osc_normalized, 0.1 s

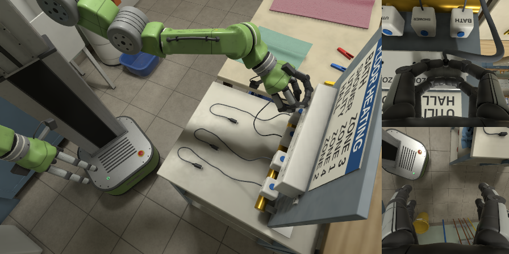R 419 -10 207, 6 17 -98, 90 41 13, 126, tips 18 -74 147, 18 74 147, -18 74 147, -18 -74 147. L 718 600 228, 76 31 -58, -38 93 0, 7, tips 19 12 131, 18 -11 132, -18 -5 129, -18 6 129. Camera 806 189 748, -41 22 -89, 63 77 -10

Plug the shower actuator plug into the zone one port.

[0.000, 0.000, 0.000, 0.000, 0.000, 0.000, -1.00, 0.000, 0.000, 0.000, 0.000, 0.000, 0.000, 0.000, 0.000, 0.000, 0.000, 0.000, 0.000, 0.004, 0.001, 0.000, 0.000, 0.000, 0.000, 1.00, 0.000, 0.000, 0.000, 0.000, 0.000, 0.000, 0.000, 0.000, 0.000, 0.000, 0.000, 0.000]
